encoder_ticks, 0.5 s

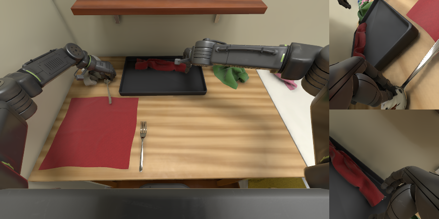R joints 91 34 -105 96 39 -55 84, 632 -95 967, 21 7 -98, 98 3 21, 49, tips 12 8 104, 18 70 105, 3 70 105, -11 71 102, -23 73 91. L joints 73 39 -86 48 121 -55 -89, 648 277 869, 22 5 -97, -21 98 0, 0, tips 11 -32 105, 20 -42 105, 5 -43 105, -8 -34 49, -18 -33 45. Torso joints 735. Base. Head 0 57. Camera 123 0 1391, 54 0 -84, 0 -100 0
3085,2435,852,3140,2492,1420,3002,49,12,8,104,18,70,105,3,70,105,-11,71,102,-23,73,91,2874,2495,1067,2600,3427,1424,1039,0,11,-32,105,20,-42,105,5,-43,105,-8,-34,49,-18,-33,45,735,0,0,2048,2048,2699

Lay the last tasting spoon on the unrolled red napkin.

3085,2435,852,3140,2492,1419,3002,49,13,9,104,18,70,105,3,70,105,-11,70,102,-23,72,91,2878,2502,1071,2606,3427,1417,1041,0,15,-51,97,17,-31,101,4,-33,100,-9,-35,47,-18,-35,43,735,0,0,2048,2047,2699
